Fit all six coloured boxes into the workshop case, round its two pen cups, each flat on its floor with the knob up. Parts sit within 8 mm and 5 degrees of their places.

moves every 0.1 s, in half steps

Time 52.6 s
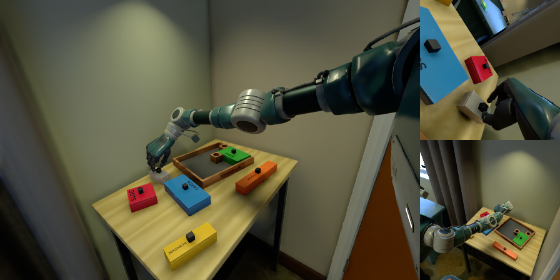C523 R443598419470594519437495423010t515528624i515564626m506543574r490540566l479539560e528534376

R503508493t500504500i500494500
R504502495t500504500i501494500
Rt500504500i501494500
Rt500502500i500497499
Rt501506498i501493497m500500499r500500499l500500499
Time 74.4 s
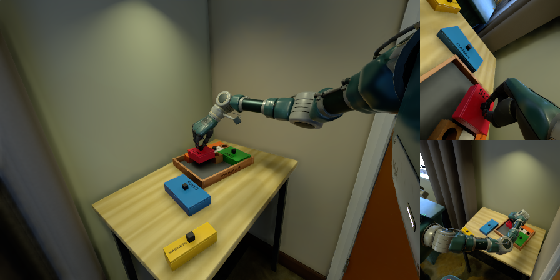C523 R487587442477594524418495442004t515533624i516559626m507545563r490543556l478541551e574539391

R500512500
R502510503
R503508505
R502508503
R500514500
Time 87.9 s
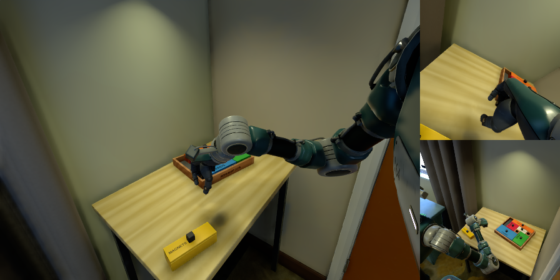C523 R488586368488599499443494582021t515522624i515572626m507543574r490540566l479539560e584569368

R483504395487500516500
R483508395488500518500
R485520404487498516500
R487530417489498515500
R491532441492500510500
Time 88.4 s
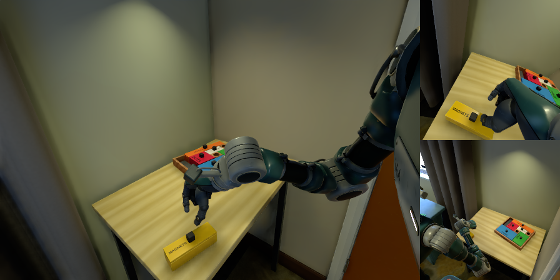C523 R484590343474596488443495582021t515522624i515572626m507543574r490540566l479539560e583578355

R494526463496500505500
R498514482
hold
hold
hold
R502508499t500505500i500493500
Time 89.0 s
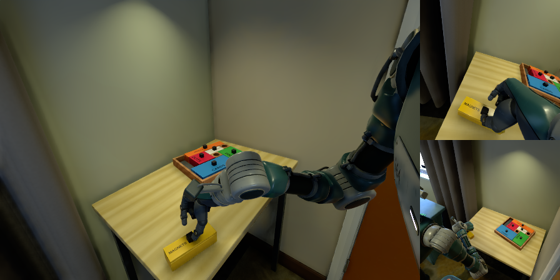C523 R483594338472595487444495582021t515522624i515572626m507543574r490540566l479539560e584580351

R502518499e512496504
R501524497t500505500i500492500e514496503
R501522497t500505500i501492500e511498502
R501514497t500504500i501493500
R499508498t500505500i501492500
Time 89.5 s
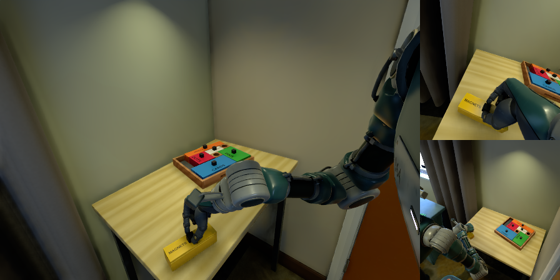C523 R483599338472595487443495582008t515529625i516561626m507543574r490540566l479539560e586580351

R499502498501500502500t500504500i501492500
Rt500501500i500496499
Rt500506498i501493497m500500499r500500499l500500499
Rt500511496i501490495m500500497r500500497l500500497
Rt501513496i502488495l501500497
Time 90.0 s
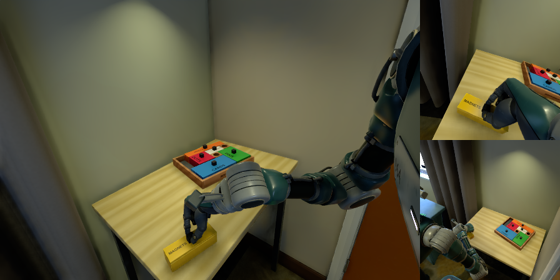C523 R483599339471595487443494582005t515530624i516557626m507543573r490540565l479539558e586580351

Rm500500497r500500497l501501497
Rm500500497r500500498l502499499
hold
hold
Rl501499500
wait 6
R501484502500502500500
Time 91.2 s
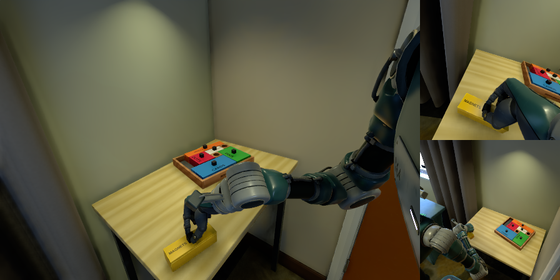C523 R483599338471595487443494582004t515531624i516557626m507544569r490540562l480538556e586580351

R500466510500506500500
R495446528500514500500
R492436549500524500500
R490440567500532500500
R490454577500536500500e457494515
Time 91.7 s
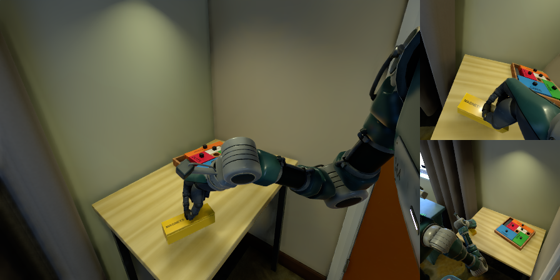C523 R482587348469595491457495590004t515531624i516557626m507544569r490540562l480537556e579580352

R489476583502538499500e463492513
R489490583502540499500e470494509
R488498581500540500500e471496503
R488498581501540502500e467496505
R487498584503540501500e466494507
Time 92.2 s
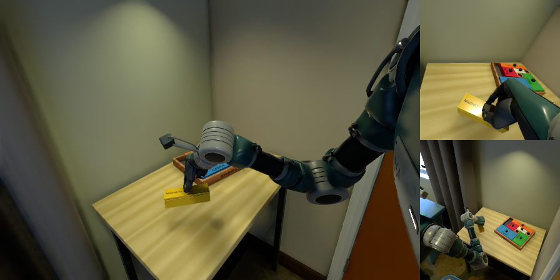C523 R479584370468595502490495599004t515531624i516557626m507544569r490540562l480537556e570578354

R489498583502540499500e462490509
R487498584500540500500
R487498584500540500500
R486498582501538502500
R488498581503538501500
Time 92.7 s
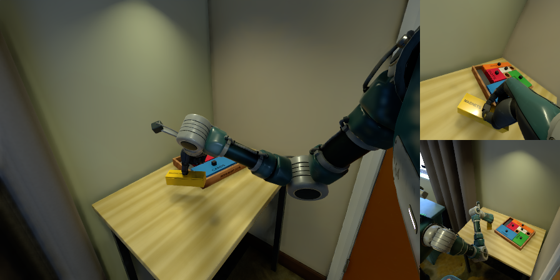C523 R476584393471595512524495597004t515531624i516557626m507544569r490540562l480537556e559575356

R489498583502540499500
R487498584502540499500
R487498584500540500500e446466520
R487498584501540502500
R487496584501540502500
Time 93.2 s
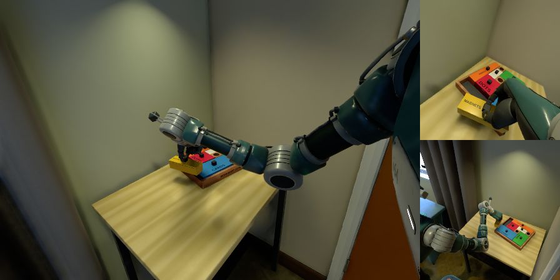C523 R473584415477595522557495582004t515531624i516557626m507544569r490540562l480537556e545568360

R486496582503538501500
R488496578502536499500
R489498573500534500500
R491502554501526502500
R497506534503518501500
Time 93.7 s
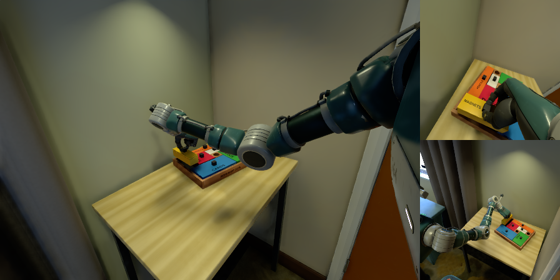C523 R470584435484595528578495562004t515531624i516557626m507544569r490540562l480537556e530554364

R500510514
R501510504500502500500
hold
hold
hold
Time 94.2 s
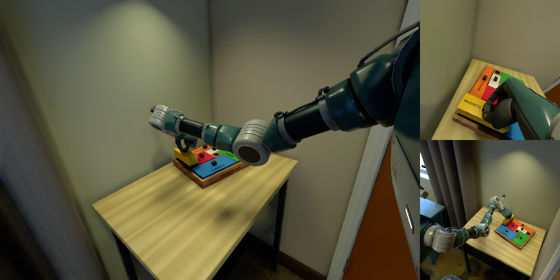C523 R470586437485595529581495559004t515531624i516557626m507544569r490540562l480537556e528551364

hold
hold
R502498496
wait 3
R502502496500502500500
R502506496500504500500
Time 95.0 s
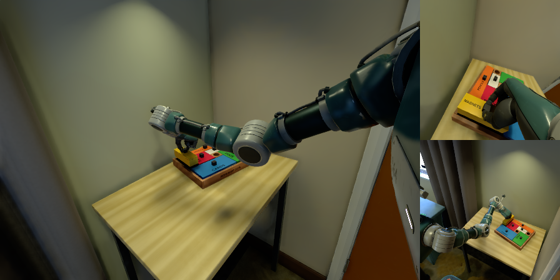C523 R471587437486595529581495558004t515531624i516557626m507544569r490540562l480537556e528552364

R502510496500504500500
R502510496
R507508495
R508506494
R508508497
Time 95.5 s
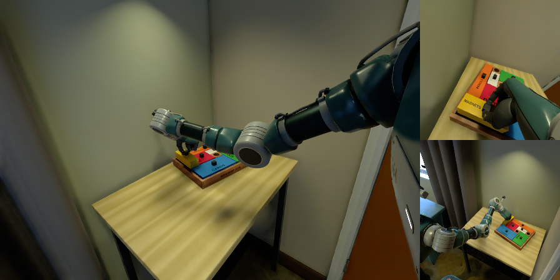C523 R472590436486595529582495557004t515531624i516557626m507544569r490540562l480537556e528552364

R502514499
R499524498
R498530497
R498528497
R498520497
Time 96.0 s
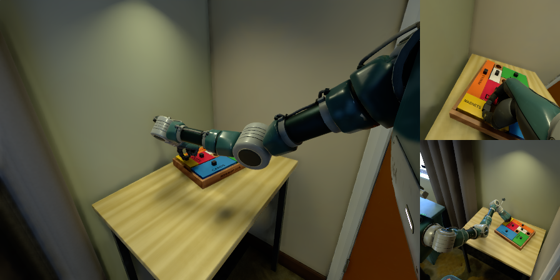C523 R471596437486595529582495557004t515531624i516557626m507544569r490540562l480537556e528553363

hold
hold
hold
Rt501509498i502491497l500499501
Rt500503499i500497499l500499500
R501496497t500499500i500501500l500501500
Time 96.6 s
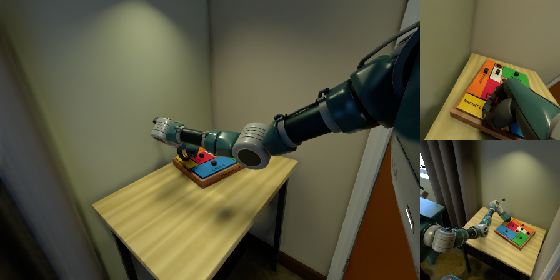C523 R471597437486595529582495557005t515530624i516558626m507544569r490540562l479537556e527553363

R501494497t500499500l500501500
R502484496t500498500i500502500
R502470496t500498500i499502500l501500500
R502450499t500494500i499507500m500500501r500500501
R501436497t500490500i499513500m500500502r500500502l500500501
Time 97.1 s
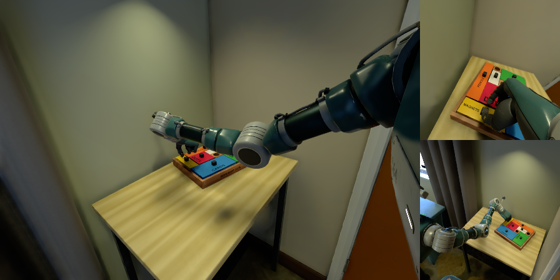C523 R471590437486595529582495557013t515525624i515563626m507544569r490540562l479538556e528552363

R501424497t500485500i500517500
R502420496t500488500i500515500m500500502r500500502e498478518
R502422496t500493500m500500502r500500502l500501501
R501428497t500499500m500500503
R501444497
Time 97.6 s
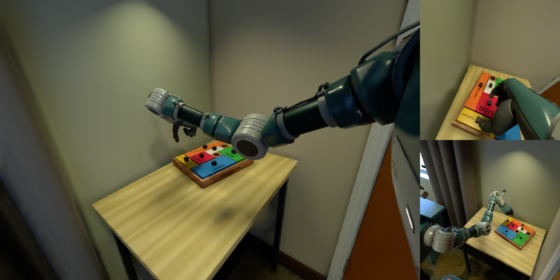C523 R471571437486595529582495557034t515513624i515580626m507543573r490540565l478538558e527548367

R501460497l500501501
R501480497
R501492497
Rl501500501
hold
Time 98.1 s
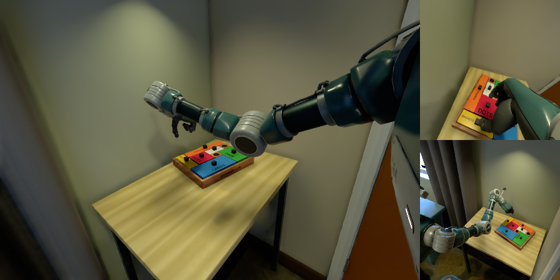C523 R471568437486595529582495557033t515513624i515580626m507544574r490540566l479539559e527546368

hold
hold
hold
hold
hold
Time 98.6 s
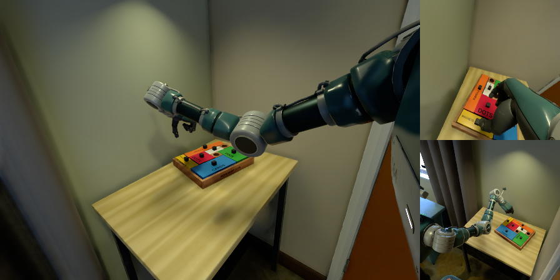C523 R471568437486595529582495557033t515513624i515580626m507544574r490540566l479539560e527546368

done
